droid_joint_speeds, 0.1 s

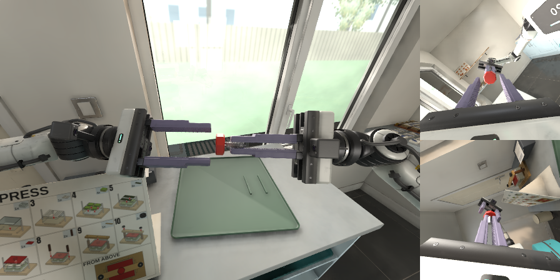R joints 46 51 -30 117 -44 50 69, 401 -41 376, 1 100 1, -48 1 -88, 10. L joints 105 62 -104 117 11 37 -136, 400 21 376, 0 -100 0, -77 0 -63, 58. Torso joints 393. Base. Camera 160 3 526, 86 3 -51, 3 -100 0

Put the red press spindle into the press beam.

[-0.01, 0.00, 0.01, -0.01, 0.01, 0.01, -0.01, 0.94, -0.07, -0.17, 0.08, 0.01, 0.04, -0.18, -0.03, 0.55, 0.000, 0.000, 0.000, 0.00]
